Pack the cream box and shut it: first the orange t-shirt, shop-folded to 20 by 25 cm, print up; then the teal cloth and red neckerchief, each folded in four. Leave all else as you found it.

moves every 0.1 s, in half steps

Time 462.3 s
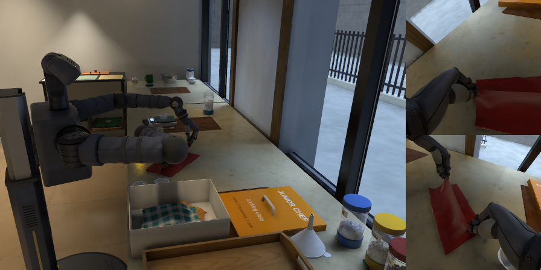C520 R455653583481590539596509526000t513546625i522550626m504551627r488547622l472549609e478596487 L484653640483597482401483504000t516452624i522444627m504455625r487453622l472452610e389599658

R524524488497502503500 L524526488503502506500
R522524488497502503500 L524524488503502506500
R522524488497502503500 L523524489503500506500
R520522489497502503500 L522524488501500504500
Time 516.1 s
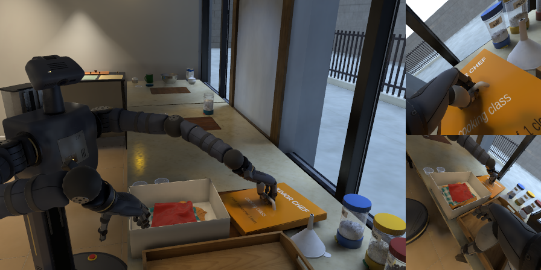C520 R451618413484598515570500571083t515498625i521596625m504596625r487596622l472596607e368591394 L565655503519598495403518481000t516454622i521446625m505452624r488446620l473445609e473599556

L500498500501502501500
L499496499
L499494499501502501500i498512495
L499490501503504500500
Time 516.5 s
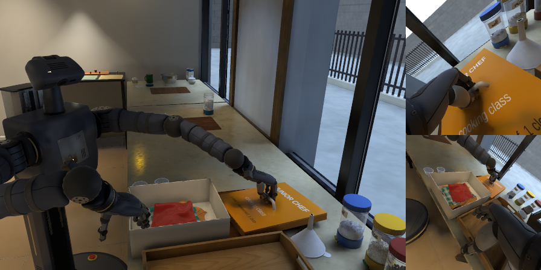C520 R451618413484598515570500571083t515498625i521596625m504596625r487596622l472596607e368591394 L565655503518598495403517482000t516454622i521446625m504452624r488446620l473445609e473599556

L499488501503504500500
L499486501504504502500
L499484501504506502500
L500484500504506502500
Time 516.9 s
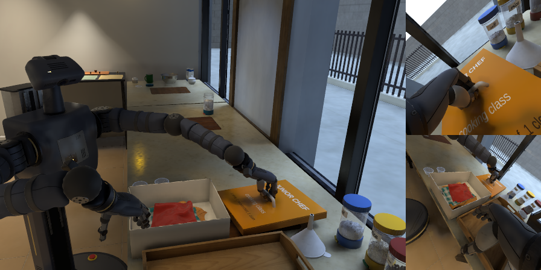C520 R451618413485598515570500571083t515498625i521596625m504596625r487596622l472596607e368591394 L565652504517599498402517487000t516454622i520446625m504452624r488446620l473445609e473598556

L499484501503504500500
L497484500503504500500
L499482501503504500500i500513495
L500482503503502500500
